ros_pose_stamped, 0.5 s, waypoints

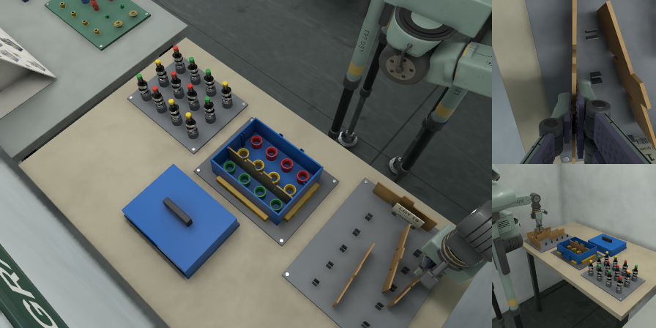R 613 256 65, -1 0 -100, -28 -96 0, 2. Base. Camera 973 79 890, -38 -29 -88, -57 82 -2
pose: {position: {x: 0.6133, y: 0.2559, z: 0.0653}, orientation: {x: -0.990, y: 0.140, z: 0.003, w: 0.001}}
gripper: {position: 0.0021}
base: {forward: 0.0000, left: 0.0000, turn_left: 0.000}

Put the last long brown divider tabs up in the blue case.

pose: {position: {x: 0.6102, y: 0.2273, z: 0.1546}, orientation: {x: -0.979, y: 0.205, z: 0.000, w: 0.001}}
gripper: {position: 0.0003}
base: {forward: -0.0002, left: 0.0002, turn_left: 0.000}
